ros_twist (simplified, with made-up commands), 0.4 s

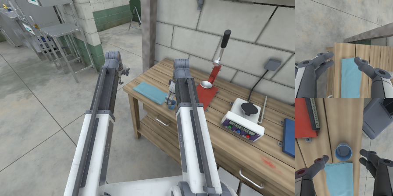R 560 -221 82, 1 2 -100, -70 71 1, 77, tips 0 -47 145, 12 47 147, -12 47 147. L 752 87 128, 47 -8 -88, 63 -66 40, 50, tips 0 34 145, 12 -33 146, -12 -33 147. Camera 41 -8 654, 69 -7 -72, -10 -100 0

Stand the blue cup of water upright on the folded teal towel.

right_twist: {linear: {x: -0.002, y: -0.004, z: -0.097}, angular: {x: 0.00, y: 0.00, z: 0.00}}
right_gripper: {position: 0.062}
right_thumb: {thumb_x: 0.000, thumb_y: 0.008, thumb_z: 0.000}
right_index: {index_x: 0.000, index_y: -0.012, index_z: 0.000}
right_middle: {middle_x: 0.000, middle_y: -0.011, middle_z: 0.000}
left_twist: {linear: {x: 0.000, y: 0.000, z: 0.000}, angular: {x: 0.00, y: 0.00, z: 0.00}}
left_gripper: {position: 0.050}
left_thumb: {thumb_x: 0.000, thumb_y: 0.000, thumb_z: 0.000}
left_index: {index_x: 0.000, index_y: 0.000, index_z: 0.000}
left_middle: {middle_x: 0.000, middle_y: 0.000, middle_z: 0.000}
